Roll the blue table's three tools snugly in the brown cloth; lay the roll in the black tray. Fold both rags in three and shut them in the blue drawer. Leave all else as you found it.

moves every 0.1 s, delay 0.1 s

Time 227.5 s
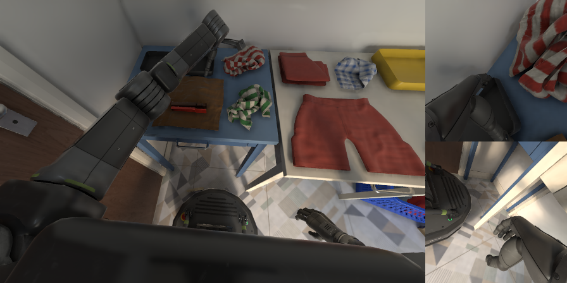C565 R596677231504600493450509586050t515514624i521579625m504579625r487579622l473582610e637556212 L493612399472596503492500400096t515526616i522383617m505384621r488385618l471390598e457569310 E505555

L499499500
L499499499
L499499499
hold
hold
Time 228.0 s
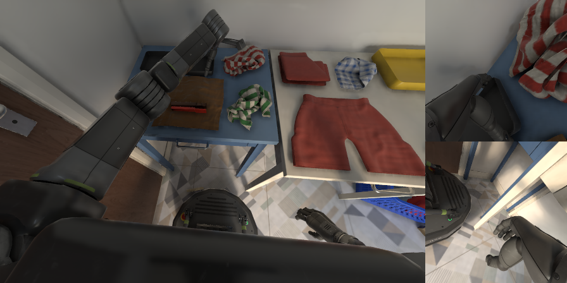C565 R596677231504600493450509586050t515514624i521579625m504579625r487579622l473582610e637555212 L493612399472596503492500400096t515526616i521383617m505384621r488385618l471390598e457569310 E505555

hold
Lt497483506i501518506m499512502r500507502
Lt498494503i500507503m500505501r500503501
Lt500501500i500499500m500499500r500499500
Lt498501499i500500499m500499499r500499499l500499499
Lt500501499i500500499m500499499r500499499l500498498
Lt502502498i500499499m500498498r500498498l500497497
Lt501504496i500496497m500496496r500496497l500495496
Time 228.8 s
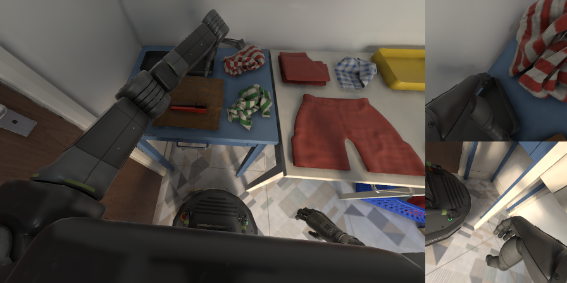C565 R596677231504600493450509586050t515514624i521579625m504579625r487579622l473582610e636555212 L493612399471596502492499400096t516529615i521380615m505382619r488382616l471388597e457569310 E505555

L499499499t498506493i500490492m500490491r500489491l499491491
Lt498504494i500492493m499492493r500491492l499491491
Lt499501497i500497497
Lt500499500i500501501
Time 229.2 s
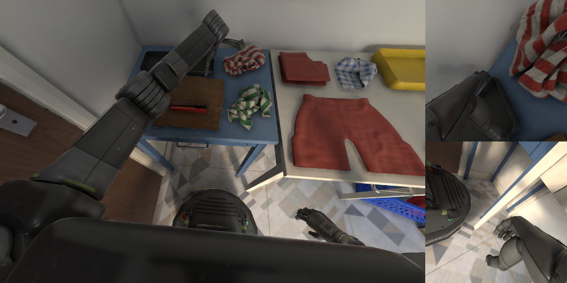C565 R596677231504600493450509586050t515514624i521579625m504579625r487579622l473582610e636555212 L493612399471596502492500400096t515535608i521371608m504373611r488372608l470378587e457569310 E505555

Lt500499501i500502502r499500499
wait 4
L499498499
L500492499
L502483499
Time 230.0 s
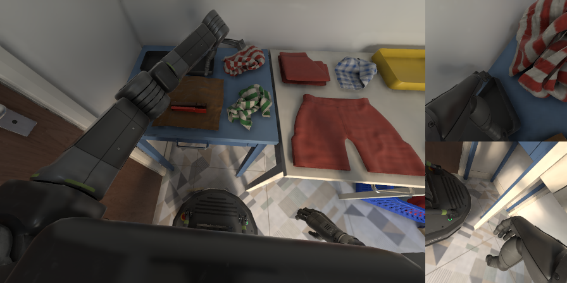C565 R596677231504600493450509586050t515514624i521579625m504579625r487579622l473582610e636555212 L493612399471596502492500400096t515534608i521373609m504372611r487372607l470377586e457569310 E505555

L503477499
L503475499e500483503
L498476496502500496500e484491504
L491473492504500492500
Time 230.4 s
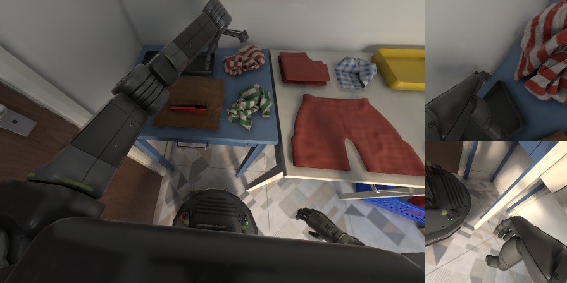C565 R596677231504600493450509586050t515514624i521579625m504579625r487579622l473582610e636555212 L494604399471596503492500400096t515534608i521373609m504372611r487372607l470377586e457565311 E505555

L485474489505500489500
L484472488505501488500
L485472488506501489500
L486473488506501489500
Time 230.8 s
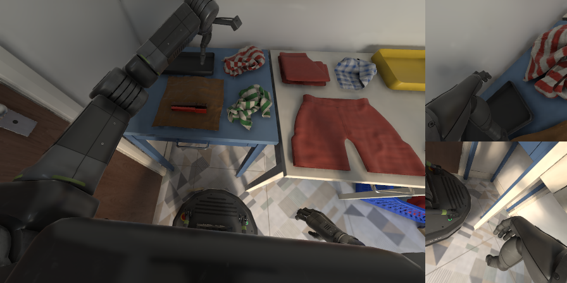C565 R596677231504600493450509586050t515514624i521579625m504579625r487579622l473582610e637556212 L490594395485598510491509401096t515534608i521373609m504372611r487372607l470377586e443567312 E505555

L490480491504500492500
L494490496501500496500
hold
hold
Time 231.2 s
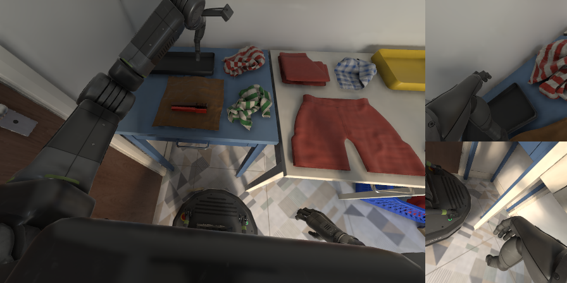C565 R596678231504600493450509586050t515514624i521579625m504579625r487579622l473582610e637556212 L487588393494599514492514401096t515534608i521373609m504372611r487372607l470377586e434570310 E505555

hold
Lt500500501m500501500
Lt500497504i498504505m500513504r500505503l500501501
L499499499t501491509i496511510m500550502r500533509l501515513
Lt501484511i495518512m501573480r501574492l504552518
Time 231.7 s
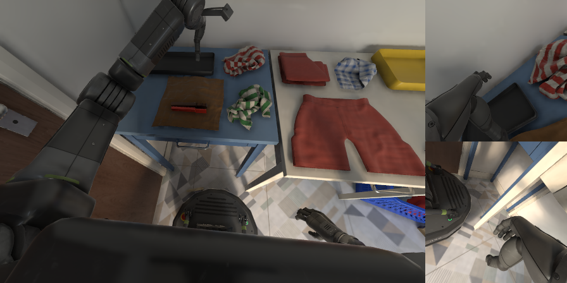C565 R596678231504600493450509586050t515514624i521579625m504579625r487579622l473582610e637556212 L487588393494599514492514401096t515533610i521374611m504376612r487373607l470377586e434570310 E505555

Lt502483509i496517509m502561465r502576463l508577493
Lm501531465r503546453l507561462
Lt500494503l504528460
Lt499498501m501503492l501504478
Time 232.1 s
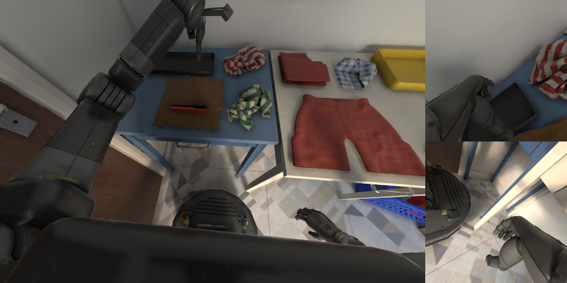C565 R596678231504600493450509586050t515514624i521579625m504579625r487579622l473582610e637556212 L487588393494599514492514401076t517514622i516393623m505454582r489458578l478457583e434570310 E505555

Lr500500497
Lr500500498l500499497 B498499500
Lt499500500 B490497500
Ll501500499 B478493500
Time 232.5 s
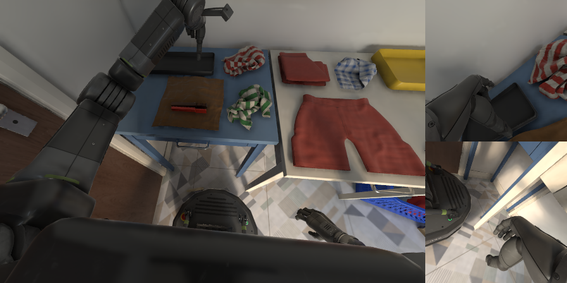C565 R596678231504600493450509586050t515514624i521579625m504579625r487579622l473582610e637556211 L487588393494599514492514401072t516512623i515394624m506457574r490460567l478461561e434570310 E505555

B465489501
B453485501
B444483501
B439481500
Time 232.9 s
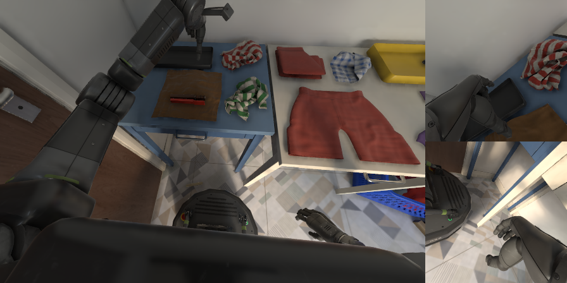C565 R596677230504600493450509586050t515514624i521579625m504579625r487579622l473582610e637555211 L488587392494599514492514401072t515512623i515394624m506457574r490460566l479461560e434570309 E505555

B437480501
B438480501
B443482501
B450484500
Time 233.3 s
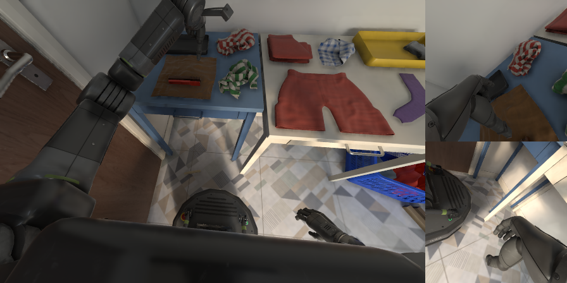C565 R596678231504600493450508586050t515514624i521579625m504579625r487579622l473582610e637556212 L487587393494599514492514401072t515512623i515394624m506457574r490460566l479461560e434570311 E505555

B460487500
B472491501
B485496501
hold
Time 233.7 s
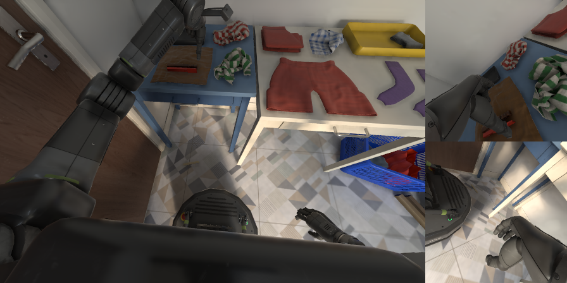C565 R596678232504600493450508586050t515514624i521579625m504579625r487579622l473582610e636556213 L487587394494599515492514401072t515512623i515394624m506457574r490460566l479461560e434570312 E505555

hold
hold
hold
hold
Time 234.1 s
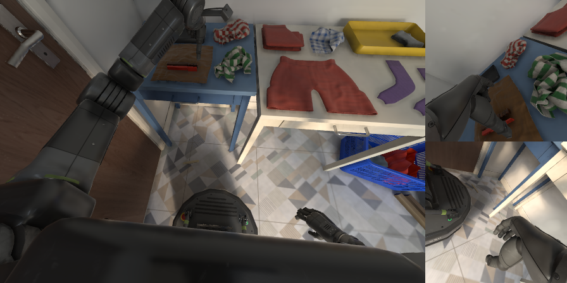C565 R596677231504600493450509586050t515514624i521579625m504579625r487579622l473582610e637556211 L487588393494599514492513401072t515512623i515394624m506457574r490460566l479461560e434570310 E505555

hold
hold
hold
hold
